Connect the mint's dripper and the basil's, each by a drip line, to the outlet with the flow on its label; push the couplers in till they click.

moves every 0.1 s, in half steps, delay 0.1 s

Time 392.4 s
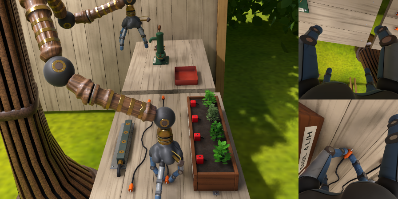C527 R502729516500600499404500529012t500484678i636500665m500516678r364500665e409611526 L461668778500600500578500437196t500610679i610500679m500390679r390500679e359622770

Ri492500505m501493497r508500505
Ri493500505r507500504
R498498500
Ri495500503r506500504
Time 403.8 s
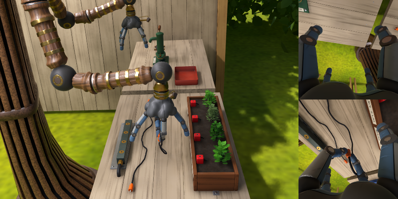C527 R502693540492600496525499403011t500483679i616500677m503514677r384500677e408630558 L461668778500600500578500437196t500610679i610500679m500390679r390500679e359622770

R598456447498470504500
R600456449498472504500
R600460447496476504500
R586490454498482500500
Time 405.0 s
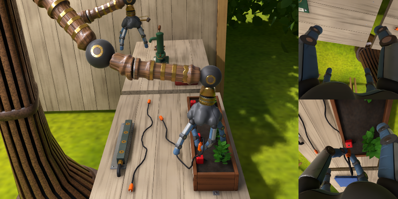C527 R536695521488599491551499414011t500483679i616500677m503514677r384500677e444603546 L460668778500600500578500437196t500610679i610500679m500390679r390500679e359622770

hold
R498496502
R496494504
hold
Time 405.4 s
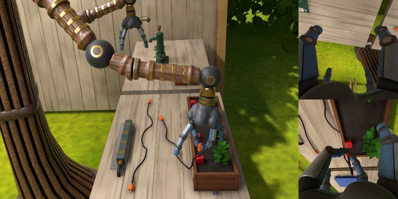C527 R537695521488599491551498414011t500483679i616500677m503514677r384500677e444603546 L461668778500600500578500437196t500610679i610500679m500390679r390500679e359622770

hold
hold
R498508502498498498500
R496518502
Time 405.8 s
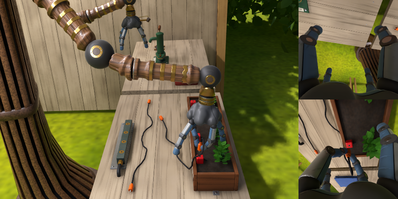C527 R537695522488599491551498414011t500483679i616500677m503514677r384500677e444604546 L461668778500600500578500437196t500610679i610500679m500390679r390500679e359622770

R494520503
R496516500
R498512500
R498508502
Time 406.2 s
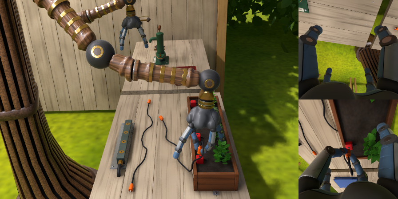C527 R536699522488599490552497414011t500483679i616500677m503514677r384500677e445604548 L461668778500600500578500437196t500610679i610500679m500390679r390500679e359622770

R498506502
R496508502
R494512503
R494516501
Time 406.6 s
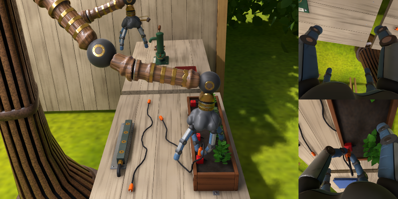C527 R537701522489599490552497415011t500483679i616500677m503514677r384500677e445603548 L460668778500600500578500437196t500610679i610500679m500390679r390500679e359622770

R494516501
hold
hold
R494508499i499500500m497474484
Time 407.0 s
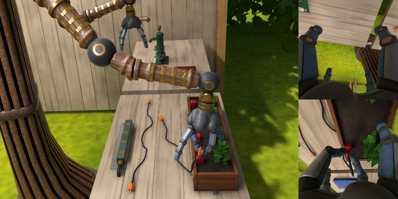C527 R537701522489599490552497415011t500484679i616500677m503514677r384500677e446603549 L460668778500600500578500437196t500610679i610500679m500390679r390500679e359622770

R494500497
R494490497
R496486496e501494492
R500486498
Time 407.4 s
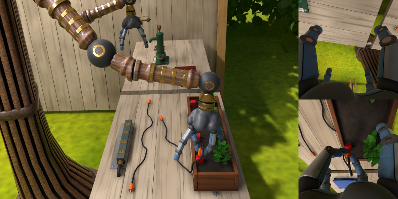C527 R537700522489599490552497415011t500484679i615500677m503514678r384500677e445604547 L461668778500600500578500437196t500610679i610500679m500390679r390500679e359622770

R506490497
R504498502
R500504502
R498506500
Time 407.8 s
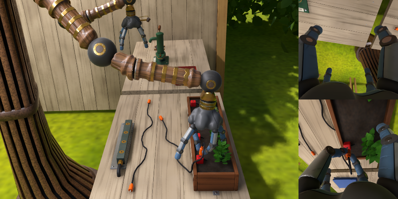C527 R538700521488599490552497414011t500484679i615500677m502515678r384500677e447602548 L461668777500600500578500437196t500610679i610500679m500390679r390500679e359622770

R498506500
R496506502
R496508502
R496510500
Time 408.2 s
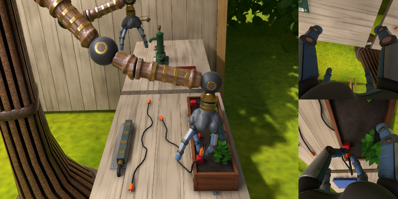C527 R538701522489599490552497414011t500484678i615500677m502515678r384500677e448601548 L460668778500600500578500437196t500610679i610500679m500390679r390500679e359622770

hold
hold
R494500501
R492494499
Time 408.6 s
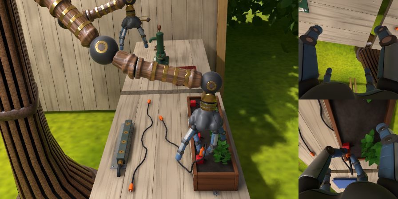C527 R538701522488599490552497415011t500484678i615500677m502515678r384500677e448601548 L461668778500600500578500437196t500610679i610500679m500390679r390500679e359622770

R494492501t500520488m498473482
R496490500
R490492503
R484494505
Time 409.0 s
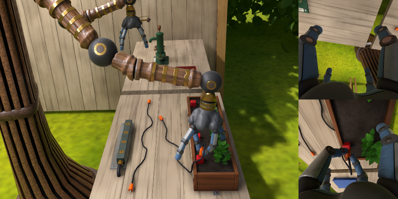C527 R538700521489599490552497415011t500484679i615500677m502515678r384500677e446603547 L461668777500600500578500437196t500610679i610500679m500390679r390500679e359622770

R486500505
R494504503
R498508500
R500508502
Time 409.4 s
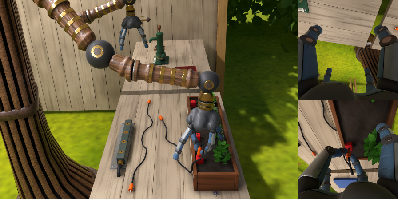C527 R536700522489599490552497414011t500484679i615500677m502515678r384500677e445604547 L460668778500600500578500437196t500610679i610500679m500390679r390500679e359622770

R496512502
R494516503
R494516501
R494516501
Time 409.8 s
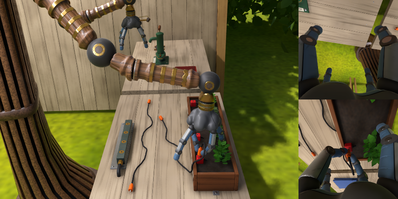C527 R537701522489599490552497415011t500484678i615500677m502514677r384500677e446603548 L460668778500600500578500437196t500610679i610500679m500390679r390500679e359622770

hold
hold
R494506499
R494496499
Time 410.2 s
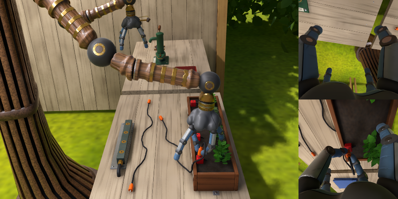C527 R537701522489599490552497415011t500484679i615500677m502514677r384500677e446603548 L460668778500600500578500437196t500610679i610500679m500390679r390500679e359622770

R494494499
R496492498
R494490499
R492492499
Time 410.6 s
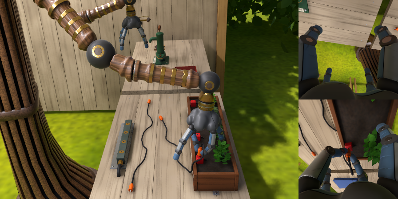C527 R536700522488599490552497414011t500484679i615500677m502514677r384500677e444604547 L461668777500600500578500437196t500610679i610500679m500390679r390500679e359622770

R492500501
R496504500
R498506500
R498508500
